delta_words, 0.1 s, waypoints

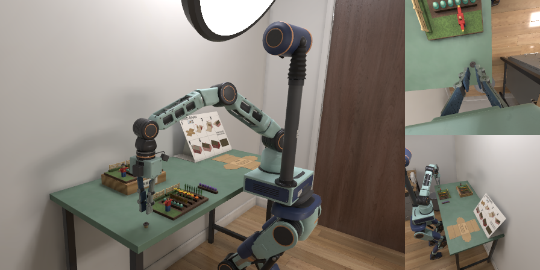R -183 475 936, -1 100 0, 87 0 -49, 17. Base. Camera 554, 1 22 98, 100 -3 0

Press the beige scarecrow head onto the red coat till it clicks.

R up 1 cw 1 B500500500
